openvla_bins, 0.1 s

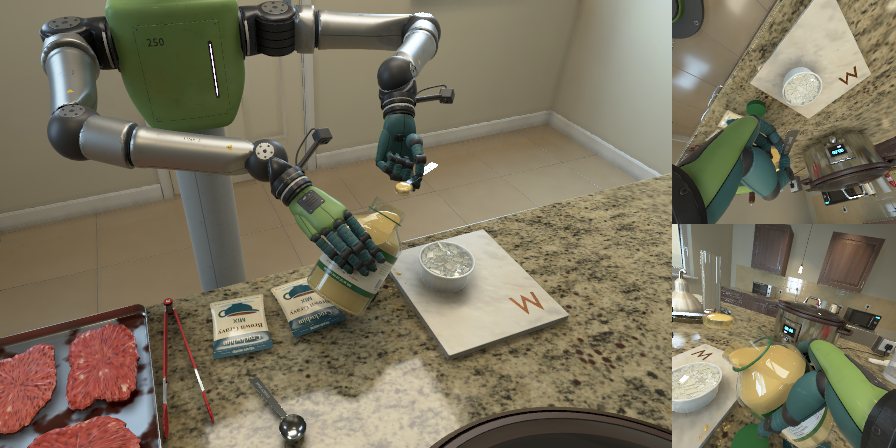R 42 43 848, 57 72 41, 38 21 -90, 96, tips 18 -15 122, 19 110 122, 2 103 126, -13 104 122, -28 94 107. L 144 -77 874, 16 63 -76, 16 -78 -61, 0, tips 18 -39 107, 20 -51 107, 7 -45 62, -10 -43 56, -22 -42 51. Camera 693, 0 -80 -61

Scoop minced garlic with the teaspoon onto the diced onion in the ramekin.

128 128 128 128 128 128 244 128 128 128 128 128 128 128 128 128 128 128 128 128 128 128 128 128 128 128 128 128 0 128 128 128 128 128 128 128 128 128 128 128 128 128 128 128
